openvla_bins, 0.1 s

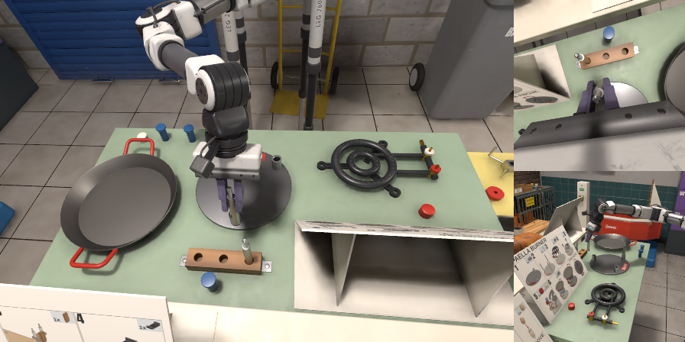R -47 63 544, 2 84 54, -99 -5 11, 15. Base. Camera 616, -7 -61 -79

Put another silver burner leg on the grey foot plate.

136 114 139 128 127 126 0 128 128 128
